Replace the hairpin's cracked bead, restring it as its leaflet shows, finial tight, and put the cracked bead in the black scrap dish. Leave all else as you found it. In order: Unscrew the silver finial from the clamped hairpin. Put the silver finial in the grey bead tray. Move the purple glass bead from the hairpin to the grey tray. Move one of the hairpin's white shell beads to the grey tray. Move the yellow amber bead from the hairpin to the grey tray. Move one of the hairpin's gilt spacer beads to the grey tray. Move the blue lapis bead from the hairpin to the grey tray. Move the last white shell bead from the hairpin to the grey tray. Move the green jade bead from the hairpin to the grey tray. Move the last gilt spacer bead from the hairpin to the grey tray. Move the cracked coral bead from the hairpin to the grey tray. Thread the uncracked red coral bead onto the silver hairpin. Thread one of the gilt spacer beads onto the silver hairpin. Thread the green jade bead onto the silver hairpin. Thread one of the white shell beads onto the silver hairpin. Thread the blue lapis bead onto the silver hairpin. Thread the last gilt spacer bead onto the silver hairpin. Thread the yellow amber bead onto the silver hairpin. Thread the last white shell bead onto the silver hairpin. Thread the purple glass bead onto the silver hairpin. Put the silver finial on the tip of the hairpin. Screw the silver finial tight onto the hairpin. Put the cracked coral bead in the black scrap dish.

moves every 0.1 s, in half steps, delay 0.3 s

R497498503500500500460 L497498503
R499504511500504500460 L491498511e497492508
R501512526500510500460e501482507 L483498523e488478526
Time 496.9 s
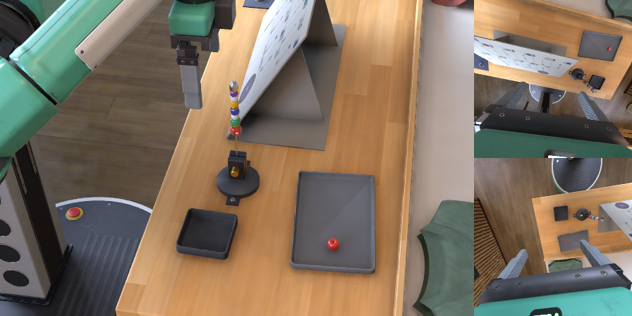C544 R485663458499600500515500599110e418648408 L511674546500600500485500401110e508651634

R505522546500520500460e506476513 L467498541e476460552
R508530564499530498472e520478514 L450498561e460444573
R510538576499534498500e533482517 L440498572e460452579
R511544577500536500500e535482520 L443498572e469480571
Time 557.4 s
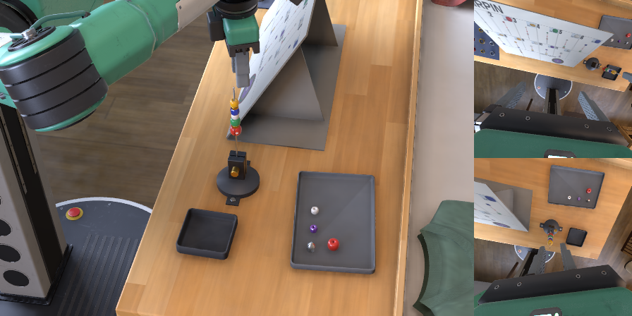C544 R493701505500600499519499402030e445637427 L493674567500600500485500401110e497639657

R498546501
R498532501
R498520501
hold
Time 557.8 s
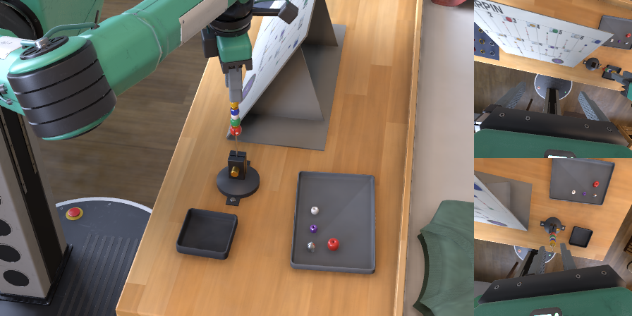C544 R492712506500600500519500402030e448641426 L494674567500600500485500401110e497639657

hold
hold
R497498500500500500480
hold
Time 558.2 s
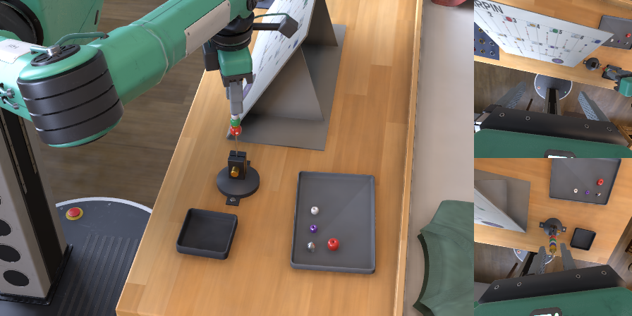C544 R492716506500600500519500402030e448642426 L494674567500600500485500401110e497639657

hold
hold
hold
R498498501500500500496
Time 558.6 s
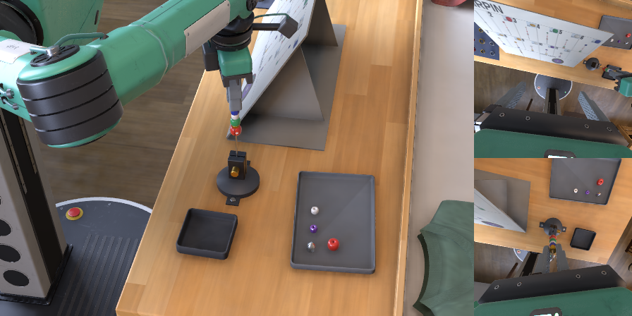C544 R492716506499600500519500402013e448642426 L494674567500600500485500401110e497639657

R498498501500500500504
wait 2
R498480501
R498460501e490482503
R498440501e484474503
R500432500e485476505
R522450495e500488506
R545484488e515502508
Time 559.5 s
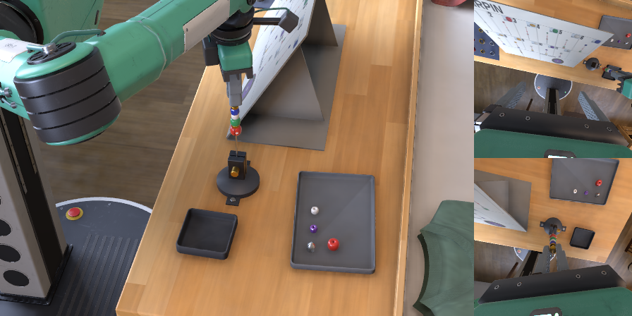C544 R492711506500600500519500402013e446639426 L494674567500600500485500401110e497639657

R561532485e531520508
R565570484e539534509
R564588485
R559592486
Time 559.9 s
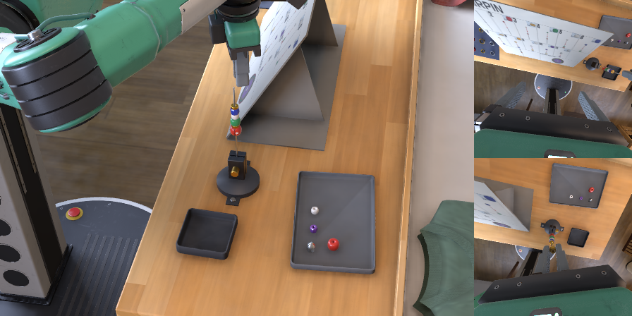C544 R499703504499600500519500402013e448639428 L494674567500600500485500401110e497639657

R556594486
R555596487
R555596487e542546519
R553594489e542546522
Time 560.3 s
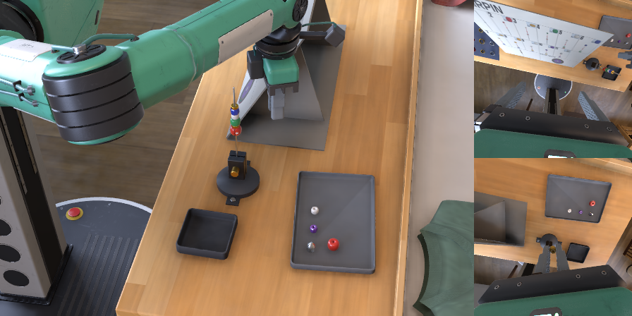C544 R512722501499600500519500402013e457648430 L494674567500600500485500401110e497639657

R542590491e537548518
R526582494e529544515
R513564497
R503542500
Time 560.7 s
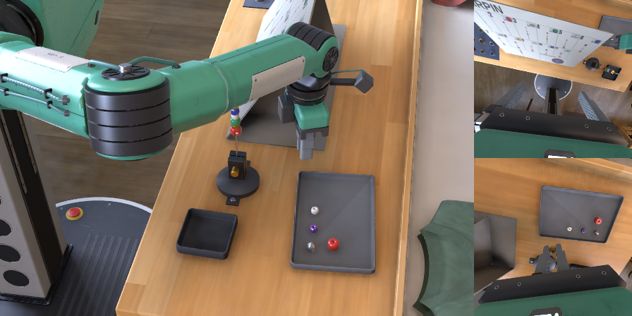C544 R524743498499600500519500402013e466658434 L494674567500600500485500401110e497639657

R498518501
R498504501499500498500
hold
hold
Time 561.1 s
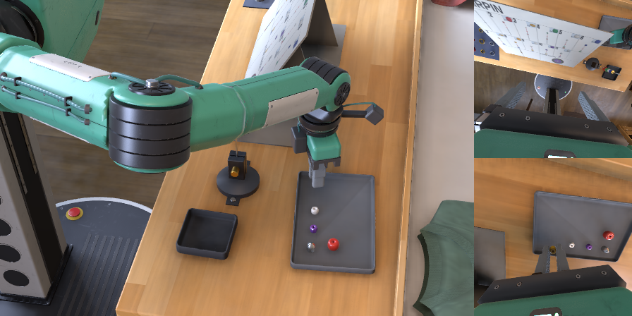C544 R527755498499600500519500402013e468663435 L494674567500600500485500401110e497639657

R497508500
R497518500
R499524498
R500524500
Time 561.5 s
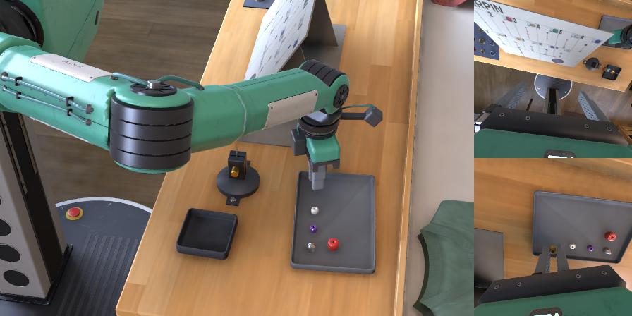C544 R527755498500600500519500402013e468664435 L494674567500600500485500401110e497639657

R498520501
R498514501
hold
hold
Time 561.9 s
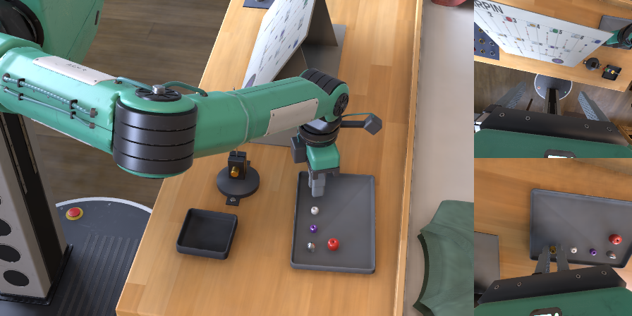C544 R527761498500600500519500402013e470666436 L494674567500600500485500401110e497639657

hold
R497500500
R497498500500500500517
hold
hold
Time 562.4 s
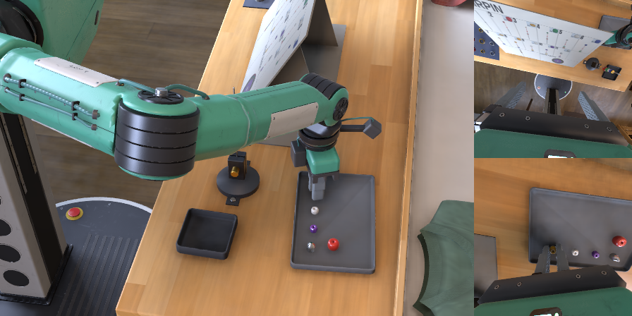C544 R527762498500600500519500402013e470667436 L494674567500600500485500401110e497639657

hold
R498496501
R498490501
R498484501
R498476501
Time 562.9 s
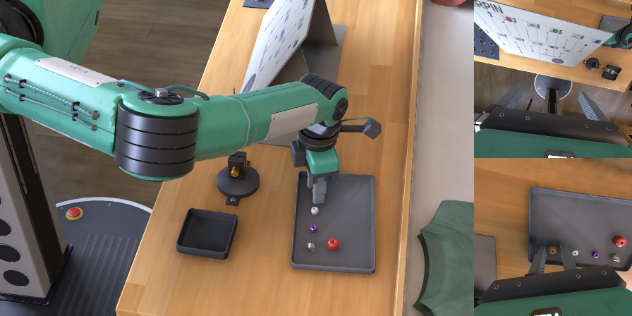C544 R527762498500600500519500402030e470667435 L494674567500600500485500401110e497639657

R496466501
R490444503
R481426506
R468410509e475452490
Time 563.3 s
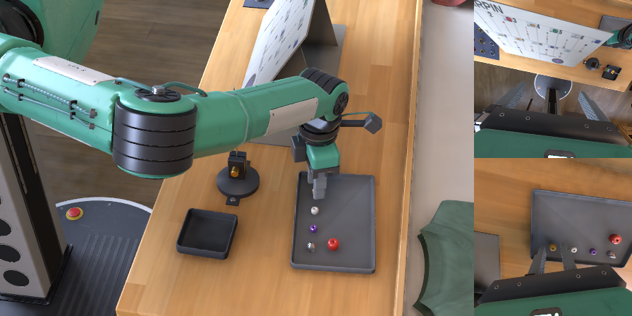C544 R527757498500600500519500402030e468664435 L494674567500600500485500401110e497639657

R457404511e468446488
R451402513
R449404514
R451402513
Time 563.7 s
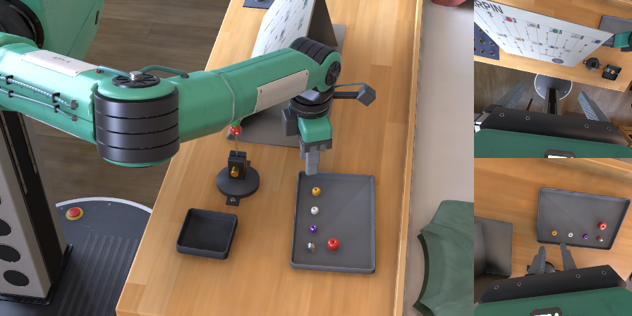C544 R521739499500600500519500402030e463655432 L494674567500600500485500401110e497639657

R448402513
R442406515e464456491
R435412516e462458493
R431424517501500502500e462464493
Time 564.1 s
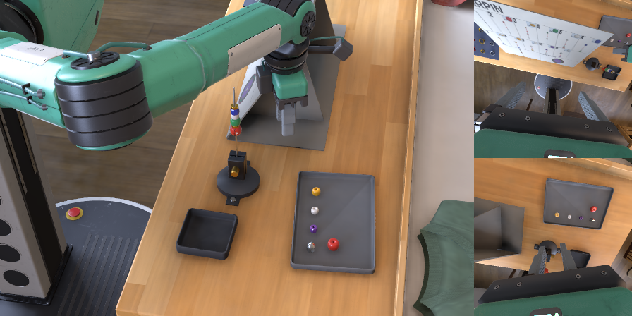C544 R511719502500600500519499402030e454645429 L494674567500600500485500401110e497639657

R432438519
R445472516
R464508510
R483538504
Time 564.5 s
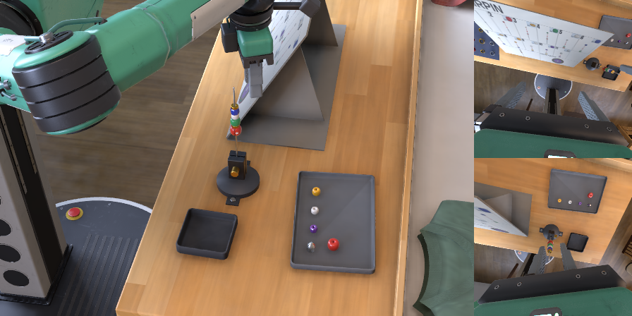C544 R497702505500600500519500402030e446637427 L494674567500600500485500401110e497639657

R494552502
R497556503
R498550501
R497536500e511510501
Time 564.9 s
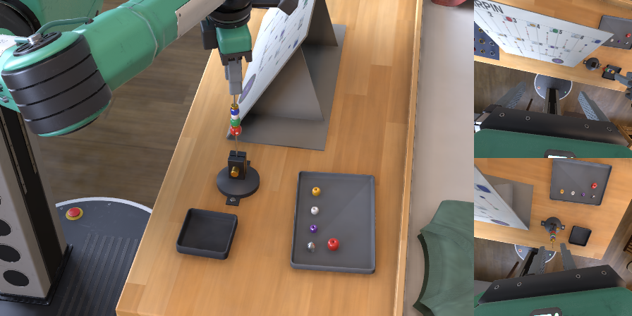C544 R492709506500600500519500402030e446639426 L494674567500600500485500401110e497639657

R497522500
R498510501
hold
R498498501
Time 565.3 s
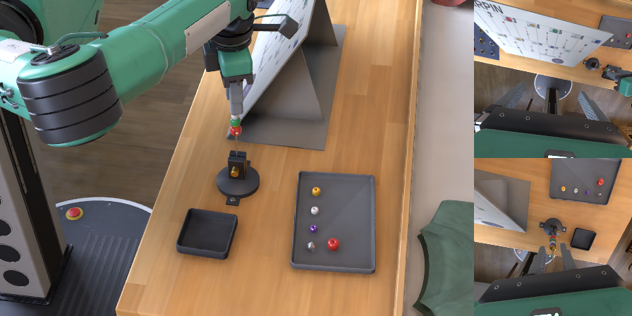C544 R492717506500600500519500402030e448642426 L494674567500600500485500401110e497639657

R498498501499500498479
hold
R497498503500500500500
hold
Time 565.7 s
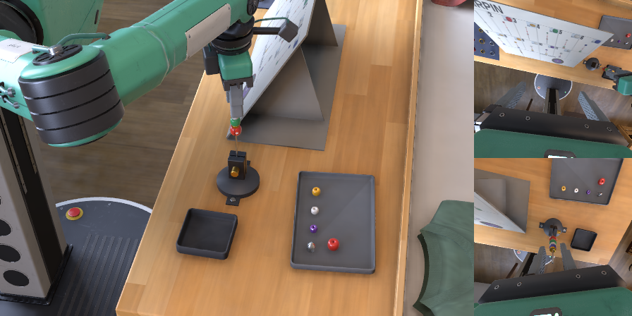C544 R492718506500600500519500402024e449642426 L494674567500600500485500401110e497639658

R497498500
R497498500500500500497
R497498500500500500504
hold
hold
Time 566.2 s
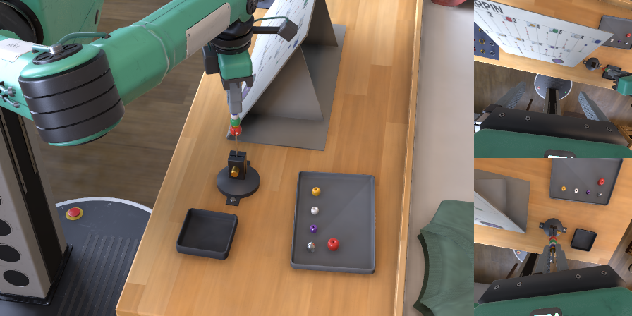C544 R492717506500600500519500402012e449642426 L494674567500600500485500401110e497639658

R498488501
R498476501
R497462500
R496452501
R496444501
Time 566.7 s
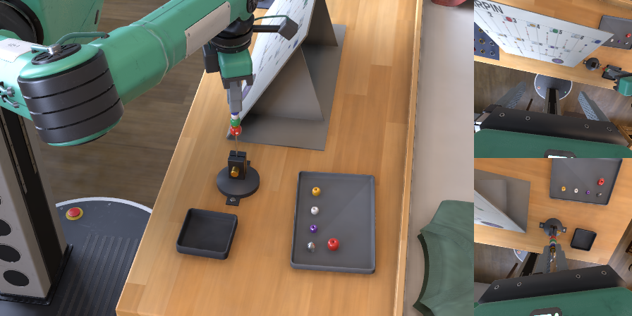C544 R492715506500600500519500402012e448641426 L494674567500600500485500401110e497639658

R499446498
R515454487
R536472474e497498500
R551514464e507514496
